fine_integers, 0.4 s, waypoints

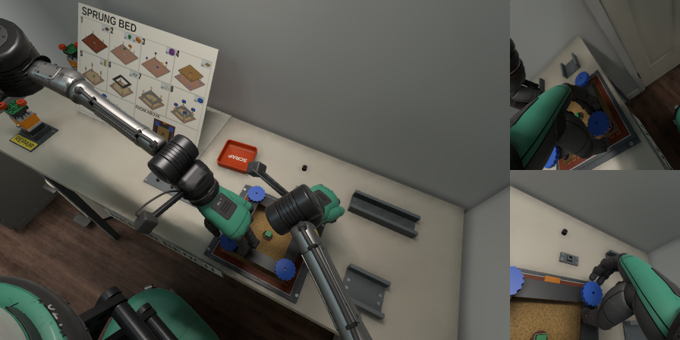R 535 -155 58, 0 -1 -100, 99 -14 0, 47, tips 15 15 124, 24 77 126, 6 77 125, -10 40 59, -22 41 54. L 383 -64 58, 0 1 -100, -22 98 1, 47, tips 15 -15 125, 24 -78 126, 7 -78 126, -10 -40 59, -22 -40 54. Base. Camera 257 -211 603, 45 34 -83, 65 -76 4
53539,-15546,5813,23682,20591,-95,4738,1471,1483,12425,2423,7741,12567,641,7702,12500,-953,4036,5872,-2187,4117,5378,38302,-6374,5815,3453,-31222,-98,4742,1485,-1544,12479,2377,-7803,12570,651,-7770,12576,-972,-4031,5908,-2191,-4007,5392,0,0,0

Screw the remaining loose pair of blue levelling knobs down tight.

53542,-15555,5791,15680,27224,-14,5087,1474,1321,12422,2424,7992,12563,639,7888,12496,-952,4019,6371,-2191,4015,5741,38262,-6428,5784,13400,-28391,-52,5078,1496,-1349,12476,2376,-7969,12567,649,-7976,12572,-968,-4043,6412,-2155,-3955,5792,-8,-3,-3
